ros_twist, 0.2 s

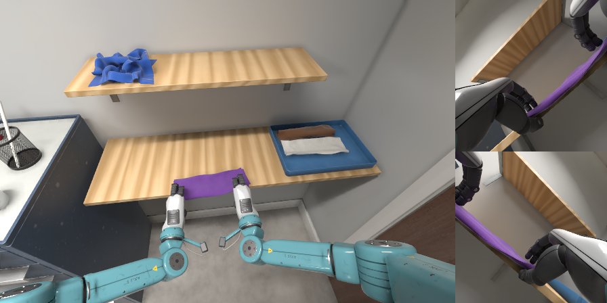R 508 -85 10, 82 1 -57, 57 0 82, 24, tips 15 26 125, 21 65 125, 5 64 126. L 502 105 1, 82 1 -57, -57 -1 -82, 23, tips 16 -27 124, 21 -64 126, 4 -65 126. Base. Camera 124 -9 613, 67 -8 -74, -12 -99 0

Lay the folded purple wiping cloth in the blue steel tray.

right_twist: {linear: {x: -0.006, y: 0.001, z: 0.007}, angular: {x: 0.00, y: 0.00, z: 0.00}}
right_gripper: {position: 0.017}
right_thumb: {thumb_x: 0.002, thumb_y: -0.008, thumb_z: 0.000}
right_index: {index_x: 0.000, index_y: -0.016, index_z: 0.000}
right_middle: {middle_x: 0.000, middle_y: -0.019, middle_z: 0.000}
left_twist: {linear: {x: -0.010, y: -0.003, z: 0.007}, angular: {x: 0.00, y: 0.00, z: 0.00}}
left_gripper: {position: 0.014}
left_thumb: {thumb_x: 0.000, thumb_y: -0.015, thumb_z: 0.000}
left_index: {index_x: 0.000, index_y: 0.019, index_z: 0.000}
left_middle: {middle_x: 0.000, middle_y: 0.020, middle_z: 0.000}
cmd_vel: {linear: {x: 0.000, y: 0.000}, angular: {z: 0.00}}
